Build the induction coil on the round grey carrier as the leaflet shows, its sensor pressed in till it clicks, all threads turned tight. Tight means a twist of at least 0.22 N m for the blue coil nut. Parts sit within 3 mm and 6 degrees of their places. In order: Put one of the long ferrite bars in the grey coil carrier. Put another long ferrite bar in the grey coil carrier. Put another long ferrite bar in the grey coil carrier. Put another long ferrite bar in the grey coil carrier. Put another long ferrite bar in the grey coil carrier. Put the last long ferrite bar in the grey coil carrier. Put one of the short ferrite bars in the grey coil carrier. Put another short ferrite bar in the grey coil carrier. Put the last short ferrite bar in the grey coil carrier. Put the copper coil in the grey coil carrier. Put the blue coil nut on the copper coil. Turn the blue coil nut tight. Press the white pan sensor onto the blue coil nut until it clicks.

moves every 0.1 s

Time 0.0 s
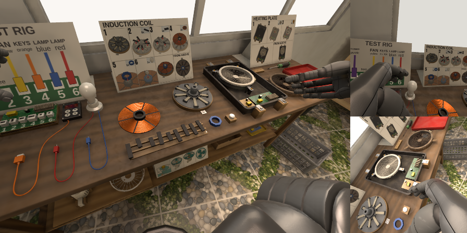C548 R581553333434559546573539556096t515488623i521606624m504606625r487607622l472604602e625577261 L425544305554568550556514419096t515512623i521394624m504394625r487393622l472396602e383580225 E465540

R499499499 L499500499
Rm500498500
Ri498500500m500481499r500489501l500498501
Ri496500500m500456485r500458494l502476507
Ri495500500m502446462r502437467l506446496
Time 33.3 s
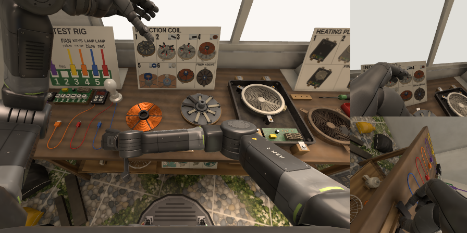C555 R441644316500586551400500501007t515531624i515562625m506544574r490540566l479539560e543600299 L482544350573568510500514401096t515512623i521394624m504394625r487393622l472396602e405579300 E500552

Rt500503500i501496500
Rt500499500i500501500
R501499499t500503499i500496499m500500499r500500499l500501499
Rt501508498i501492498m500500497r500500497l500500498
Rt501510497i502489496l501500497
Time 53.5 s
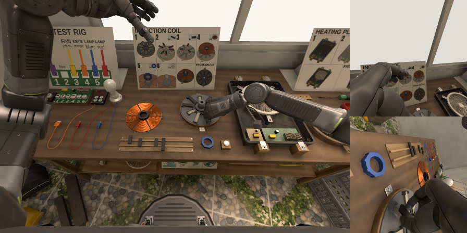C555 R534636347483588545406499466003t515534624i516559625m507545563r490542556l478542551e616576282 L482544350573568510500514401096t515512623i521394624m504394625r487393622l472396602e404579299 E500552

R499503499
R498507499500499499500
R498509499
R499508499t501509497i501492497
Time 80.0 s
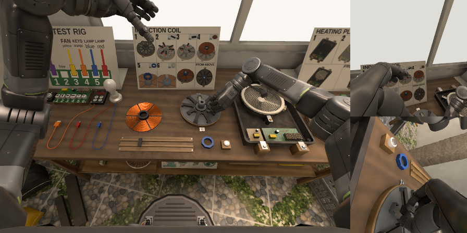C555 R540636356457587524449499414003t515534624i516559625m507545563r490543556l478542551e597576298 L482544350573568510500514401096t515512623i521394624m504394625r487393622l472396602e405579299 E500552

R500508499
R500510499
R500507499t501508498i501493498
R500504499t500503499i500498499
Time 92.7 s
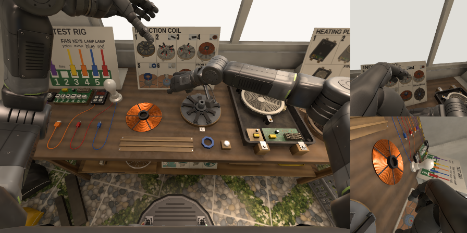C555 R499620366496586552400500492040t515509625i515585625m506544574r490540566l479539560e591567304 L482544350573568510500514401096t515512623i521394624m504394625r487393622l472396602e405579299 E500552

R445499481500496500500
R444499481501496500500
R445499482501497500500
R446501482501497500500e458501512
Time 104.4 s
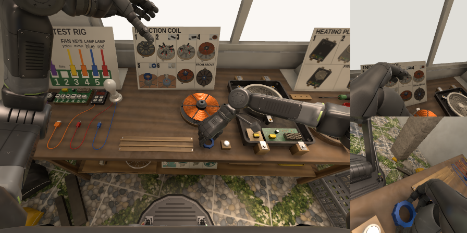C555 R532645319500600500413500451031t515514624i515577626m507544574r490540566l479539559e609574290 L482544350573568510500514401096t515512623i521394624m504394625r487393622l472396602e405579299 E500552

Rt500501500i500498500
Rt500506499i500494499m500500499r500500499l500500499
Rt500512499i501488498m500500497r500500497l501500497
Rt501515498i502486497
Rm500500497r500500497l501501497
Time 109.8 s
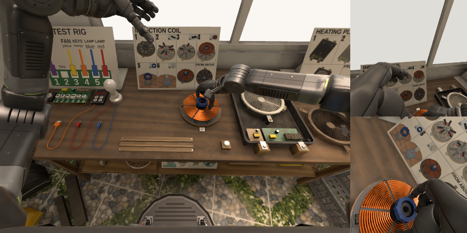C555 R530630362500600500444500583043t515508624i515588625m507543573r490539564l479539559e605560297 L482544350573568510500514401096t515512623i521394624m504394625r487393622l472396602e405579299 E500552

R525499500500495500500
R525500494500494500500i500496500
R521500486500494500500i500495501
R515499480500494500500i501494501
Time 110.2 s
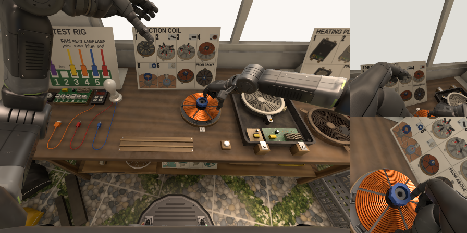C555 R539630360500600500438500578043t515508624i514589625m507543574r490540566l479539559e611559291 L482544350573568510500514401096t515512623i521394624m504394625r487393622l472396602e405579299 E500552

R506499477500493500500i501494501
R497500476500493500500i502494500
R488500478500493500500
R482500483500494500500i502500500e497499503
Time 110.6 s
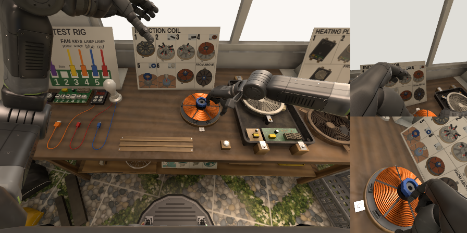C555 R540630352500600501432500573039t515508624i515581625m507543574r490540566l479539559e615559287 L482544350573568510500514401096t515512623i521394624m504394625r487393622l472396602e404579300 E500552

R478500492500493500500i501502500e491498510
R476499500499493500500i501503500
R478499510500494500500i500504500
R482498517500494500500i500506500
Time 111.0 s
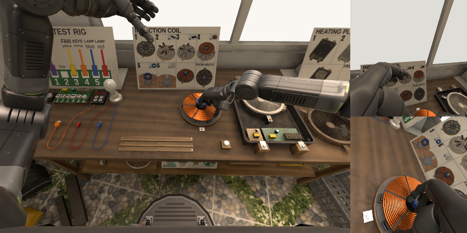C555 R531631351500600500425500567039t515508624i516580626m507543574r490540566l479539559e610559292 L482544350573568510500514401096t515512623i521394624m504394625r487393622l472396602e405579300 E500552

R489499522500494500500
R497499524500494500500i498507500
R506499524501494500500i498505499
R513499521501494500500i498503499
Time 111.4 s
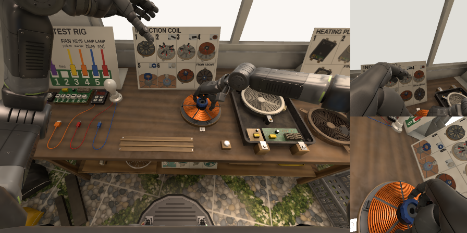C555 R529631360500600500420500559042t515508624i516587625m507543574r490540566l479539559e605560297 L482544350573568510500514401096t515512623i521394624m504394625r487393622l472396602e405579299 E500552

R519499516500495500500
R522499510500495500500i498499500
R524499503500494500500i499497500
R524500496500494500500i499496501
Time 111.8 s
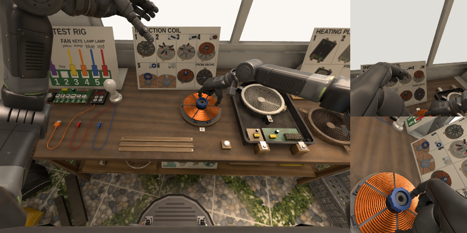C555 R537631365500600500415500553044t515508624i514590625m507543574r490540566l479539559e606563295 L482544350573568510500514401096t515512623i521394624m504394625r487393622l472396602e405579299 E500552

R521500488500494500500i500494501e513500488
R516500481500494500500
R507500477500493500500i502493500
R497500475500493500500
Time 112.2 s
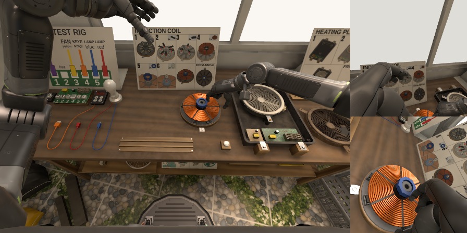C555 R544631359500600500411500546041t515508624i513584625m507543574r490540566l479539559e611563290 L482544350573568510500514401096t515512623i521394624m504394625r487393622l472396602e404579299 E500552

R488500479500493500500
R482499484500494500500
R478499492500494500500i502502501
R475499500500494500500i501505501
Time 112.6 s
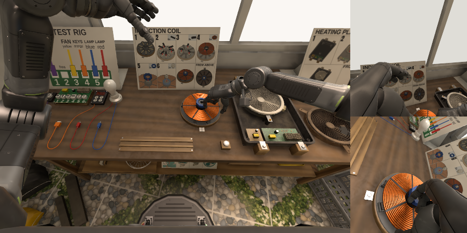C555 R538632353500600500407500538039t515508624i515580625m507543574r490540566l479539559e611564290 L482544350573568510500514401096t515512623i521394624m504394625r487393622l472396602e404579300 E500552

R477499509500494500500i501506500
R481499516500494500500i500507500e479502519
R489499522500494500500i499507500
R496499525500494500500
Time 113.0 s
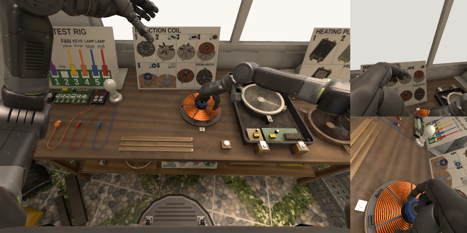C555 R531631358500600500404500529042t515508624i517586626m507543574r490540566l479539559e604565297 L482544350573568510500514401096t515512623i521394624m504394625r487393622l472396602e405579300 E500552

R503498525500494500500i498502499
R510499522501494500500i498500499
R517499517501495500500i498499499
R521499512501495500500i498497500
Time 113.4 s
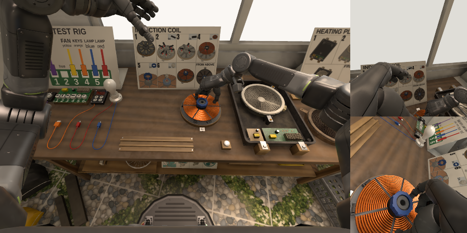C555 R534631367500600500402500521044t515508624i515590625m507543574r490540566l479539559e598568300 L482544350573568510500514401096t515512623i521394624m504394625r487393622l472396602e405578299 E500552

R523499504500494500500
R523500496500494500500i500495500
R521500488500494499500i501494500
R516500481500494499500e514497491
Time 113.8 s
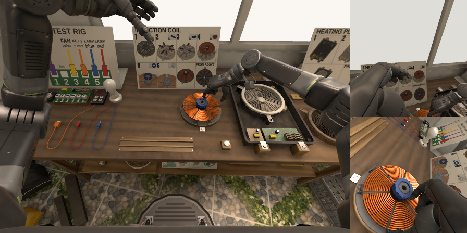C555 R543631367500600500401500514042t515508624i513587625m507543574r490540566l479539559e600569298 L482544349573568510500514401096t515512623i521394624m504394625r487393622l472396602e405578299 E500552

R506499476500493500500i502496501e513495492
R498499475500493500500e511498492
R489500479500493500500e504501497
R482500484499493500500i502502500
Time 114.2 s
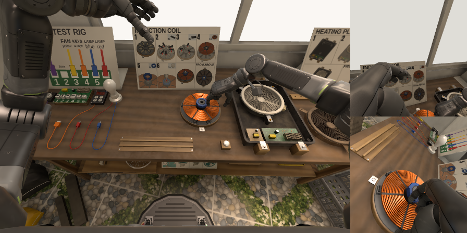C555 R543632359500600501400500505039t515508624i515581625m507543574r490540566l479539559e605568295 L482544350573568510500514401096t515512623i521394624m504394625r487393622l472396602e404579299 E500552

R477500492499494500500i501504500
R475499499500494500500i501506500
R476499508500494500500i500507500
R479498515501494500500t500502500i499499500
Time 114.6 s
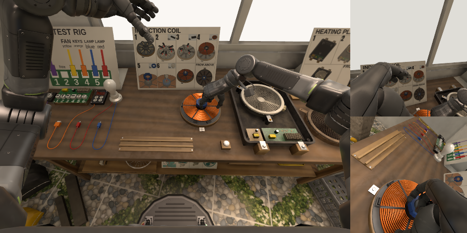C555 R535632357500600500400500496040t515508624i517583626m507543574r490540566l479539559e600569299 L482544350573568510500514401096t515512623i521394624m504394625r487393622l472396602e404579300 E500552

R481498518t500505500i498496500
R483498516i498500500
R489498511t500504500
R495499504t500504500
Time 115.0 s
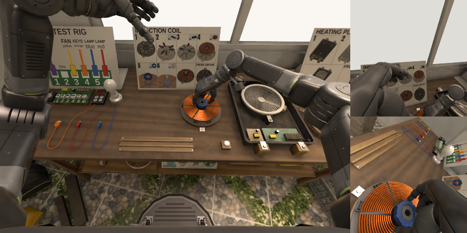C555 R528632363500600500400500492036t515513624i516584626m507543574r490540566l479539559e591570304 L482544350573568510500514401096t515512623i521394624m504394625r487393622l472396602e405579299 E500552

Rt500499500
R500499498500500500500t500505500i500494500m500500499
R500499499t501514498i501485498m500500497r500500497l500500498
Rt501523496i502477496l501500497
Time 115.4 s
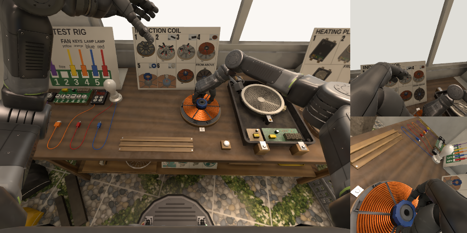C555 R528632363500600500400500493032t515515624i515580625m507543573r490540565l479539559e591570304 L482544350573568510500514401096t515512623i521394624m504394625r487393622l472396602e405579299 E500552

Rt501524495i502477496m500500497r500500497
Rt501527494i502474495m500500497r500500497l501501497
Rm500500497r500500497
R499498499500507500500m500500497r500500497l500500498
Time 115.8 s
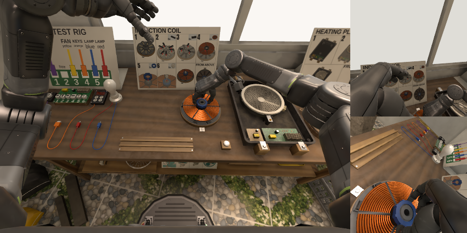C555 R528632363500600500400500493030t515516624i515579625m507543569r490540561l479540555e591570304 L482544350573568510500514401096t515512623i521394624m504394625r487393622l472396602e405579299 E500552

R499499499500521500500m500500497r500500497l500500498e517492492
R500499500500534500500
R500499500501540500500m500500497r500501498l500501498
R500499500501539500500
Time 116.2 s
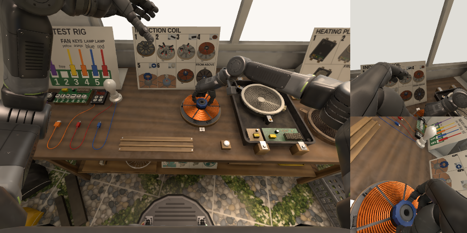C555 R528632363500600500405500531030t515516624i515578625m507543566r490540558l479540553e599566300 L482544350573568510500514401096t515512623i521394624m504394625r487393622l472396602e405579299 E500552

R500499499500536500500
R500499500500533500500t503528494m500501498r499501499l500501499
R500499500500531500500e501481501
R500499499500531500500t509527494m500501499r500501499
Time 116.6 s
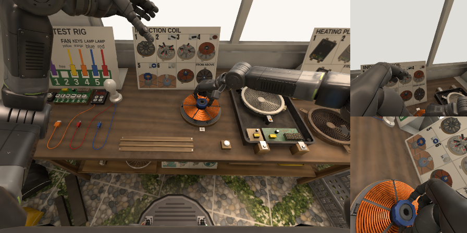C555 R528632364501600500428500570028t510517624i516576625m507544563r490542557l478542551e602558299 L482544350573568510500514401096t515512623i521394624m504394625r487393622l472396602e405579299 E500552

R498499498500531501500
R498499499500532500500t513527494i501478495r500502499
R498499499500532500500
R498499499500529500500t517526494
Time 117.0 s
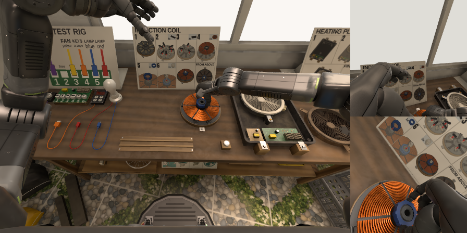C555 R528632363500600500457500590027t509518624i517576625m507545563r490543556l478542551e600559300 L482544350573568510500514401096t515512623i521394624m504394625r487393622l472396602e405579299 E500552

R501499500500522500500e492504505
R501498500500516500500t517525494
R500498500500513500500
R500499499500497500500t519525494
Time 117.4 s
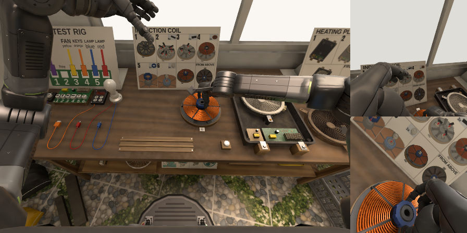C555 R528632363499600500483500599026t506519623i518576626m507545563r490543556l478542551e598560301 L482544350573568510500514401096t515512623i521394624m504394625r487393622l472396602e405579299 E500552

hold
Rt521526493
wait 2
Rt511514498i499487498
R499498499t501501500i500499500
